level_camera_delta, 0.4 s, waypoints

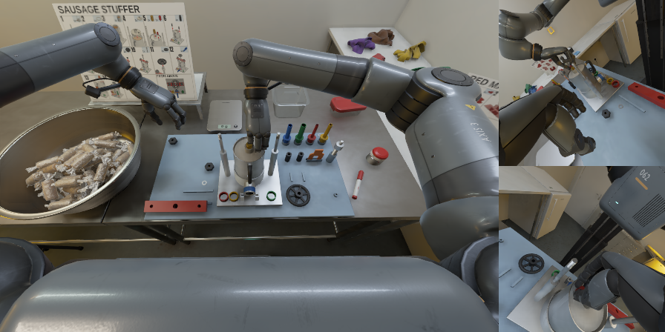R 35 437 350, 0 100 0, 2 0 -100, 4, tips 17 38 124, 24 57 124, 6 59 125, -14 43 56. L -262 422 425, 0 100 -1, -99 0 16, 50, tips 17 -13 124, 27 -80 125, 6 -80 124, -13 -40 66. Base. Head 0 58. Camera 654, 0 85 52, 100 0 0

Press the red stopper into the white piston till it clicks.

R500506500500500500496t506539477i498480490m500479487r500500501 L500500500500500500501t500500500i500500500m500499500r500500500 B500500500
